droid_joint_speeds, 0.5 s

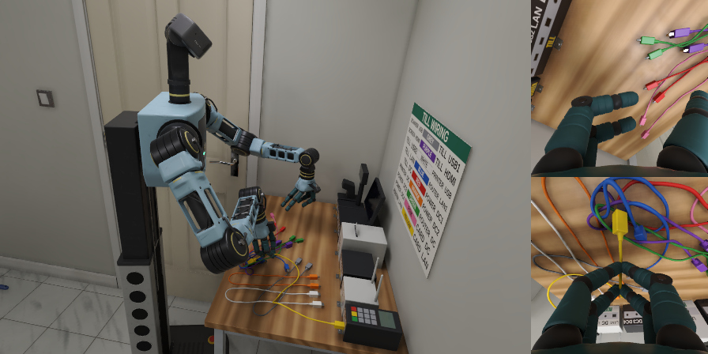R joints 31 33 -77 119 18 -96 10, 345 -96 83, 30 -13 -95, 39 92 0, 0, tips 19 -2 130, 19 8 131, -19 5 132, -19 -4 132. L joints 44 28 -49 79 48 -94 57, 522 187 118, 0 0 -100, -93 -37 0, 63, tips 18 92 115, 19 13 111, -19 13 111, -19 92 115. Torso joints 869. Base. Camera 216 -1018 798, 10 91 -41, 99 -8 6

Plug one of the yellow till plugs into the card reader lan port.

[0.02, -0.02, -0.11, 0.04, -0.27, -0.08, 0.07, 1.00, 0.000, 0.000, 0.000, 0.000, 0.000, 0.000, 0.000, 0.000, 0.000, 0.000, 0.000, 0.000, 0.00, 0.00, 0.00, 0.00, 0.00, 0.00, 0.00, 0.44, 0.000, 0.000, 0.000, 0.000, 0.000, 0.000, 0.000, 0.000, 0.000, 0.000, 0.000, 0.000, 0.000, 0.000, 0.000, 0.000]
